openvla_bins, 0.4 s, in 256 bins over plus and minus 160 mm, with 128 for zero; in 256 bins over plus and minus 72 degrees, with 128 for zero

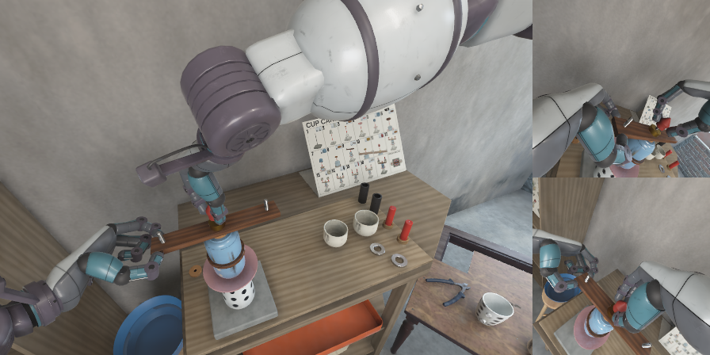R -100 58 450, 11 79 61, -61 -43 66, 21, tips 22 36 153, 34 78 155, 9 76 155. L -198 133 464, 91 5 42, 33 54 -78, 20, tips 24 -30 133, 25 -85 135, 9 -56 78. Camera 652, -10 -80 -59

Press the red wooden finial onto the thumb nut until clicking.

127 118 121 128 128 128 62 128 125 128 128 131 128 128 132 128 128 128 128 128 128 128 9 128 128 128 128 128 128 128 128 128
